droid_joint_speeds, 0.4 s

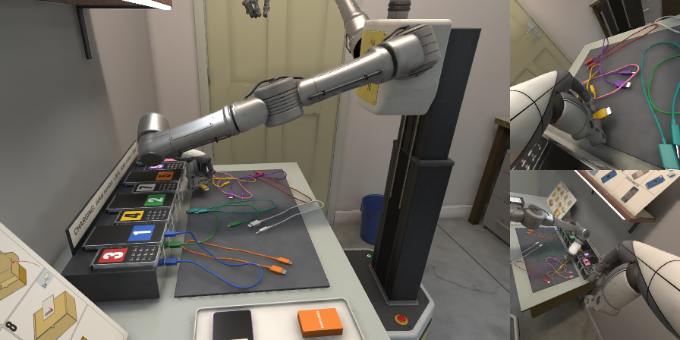R joints -25 136 63 114 142 -55 12, 478 -168 519, -12 12 -99, 72 69 0, 23, tips 15 31 134, 25 70 135, 6 71 135, -11 71 131. L joints 69 32 -83 22 -55 100 47, 667 240 32, -8 2 -100, 69 72 -4, 2, tips 18 -38 122, 21 -64 123, 7 -48 68, -11 -47 60. Torso joints 770. Base. Camera 516 1117 487, -1 -91 -41, -100 1 0

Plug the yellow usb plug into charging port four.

[0.00, 0.00, 0.00, 0.00, 0.00, 0.00, 0.00, 0.77, 0.000, 0.000, 0.000, 0.000, 0.000, 0.000, 0.000, 0.000, 0.000, 0.000, 0.000, 0.000, 0.07, 0.12, 0.00, 0.29, -0.05, 0.03, 0.07, 1.00, 0.003, -0.001, 0.001, 0.000, 0.000, 0.000, 0.000, 0.000, 0.000, 0.000, 0.000, 0.000, 0.000, 0.000, 0.000, 0.000]
